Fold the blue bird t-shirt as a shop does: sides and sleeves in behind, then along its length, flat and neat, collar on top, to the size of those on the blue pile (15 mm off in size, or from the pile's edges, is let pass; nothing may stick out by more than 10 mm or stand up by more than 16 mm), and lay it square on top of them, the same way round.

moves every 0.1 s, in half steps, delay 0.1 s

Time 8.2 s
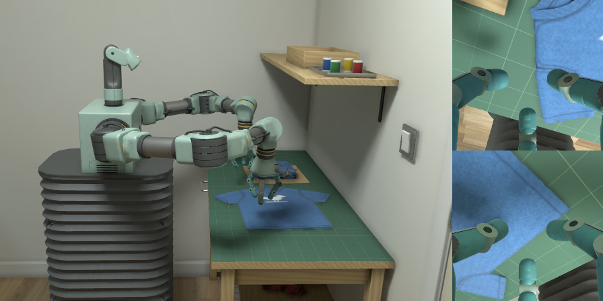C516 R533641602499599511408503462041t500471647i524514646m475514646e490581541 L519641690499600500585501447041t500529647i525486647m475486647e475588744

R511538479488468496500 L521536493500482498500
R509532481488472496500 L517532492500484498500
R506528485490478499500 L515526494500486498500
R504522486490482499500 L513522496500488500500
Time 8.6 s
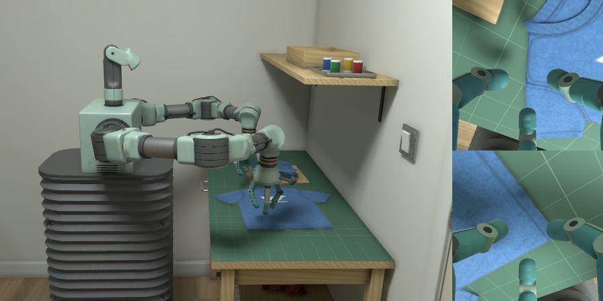C516 R535648599499600504416501446041t500471647i524514646m475514646e491582542 L523647689500600500590500456041t500529647i525486647m475486647e476593742

R504516488494486499500 L508518497500490500500
R503512492496488497500 L506512497500492500500
R501506494498492498500 L502506498
hold
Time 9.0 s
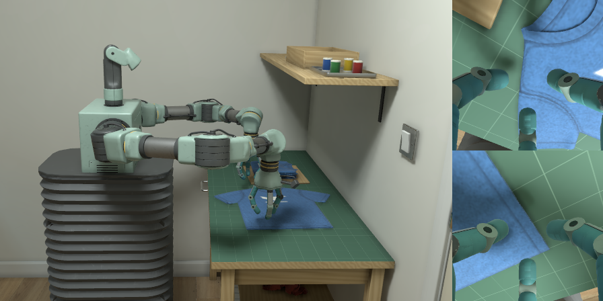C516 R536651597500600501420500440041t500471647i524514646m475514646e491583543 L525650689500600500592500461041t500529647i525486647m475486647e477595741

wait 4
R498496502 L496496499
R497496504
L496494499
hold
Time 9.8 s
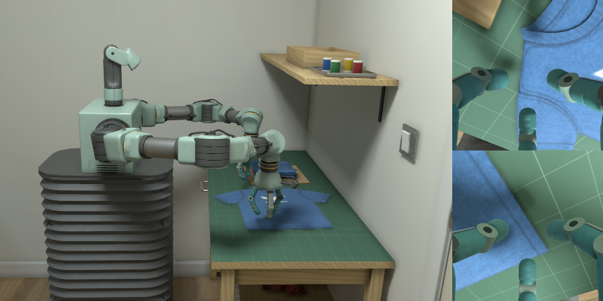C516 R536650597500600500420500439041t500471647i524514646m475514646e491583543 L524650688500600500592500461041t500529647i525486647m475486647e477595741

hold
hold
R498506500 L498506500
R496514501 L496516499
R496526501 L496528499
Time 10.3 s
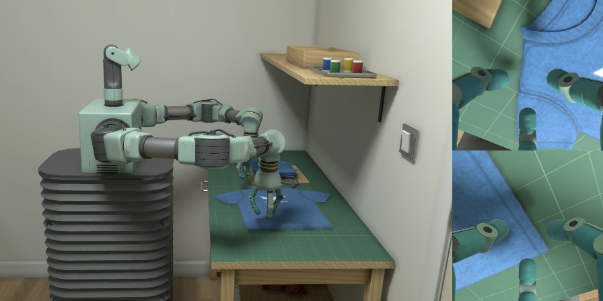C516 R536651597500600500420500439041t500471647i524514646m475514646e491583543 L524651688500600500592500461041t500529647i525486647m475486647e477596741

R498532502498500500500 L496534499
R498536502 L496536499
R498534502 L496536499
R496532501 L496532499
